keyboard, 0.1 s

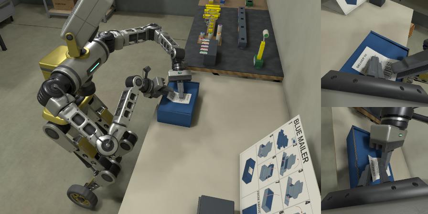R 33 767 974, 74 55 39, 65 -74 -17, 22. L 92 783 962, 6 65 -75, -100 3 -6, 0. Base. Camera 1658, -1 66 75, 100 1 0

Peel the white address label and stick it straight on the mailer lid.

R> a11 r8 s14
